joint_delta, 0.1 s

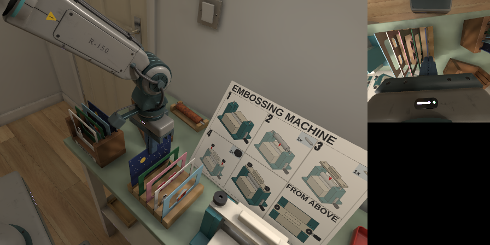R joints -18 13 -23 120 7 48 -15, 462 -18 151, 1 0 -100, -10 99 0, 1. Torso joints 463. Camera 226 -351 608, 54 51 -66, 74 -67 8

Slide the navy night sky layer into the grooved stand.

R491456498456473584526499
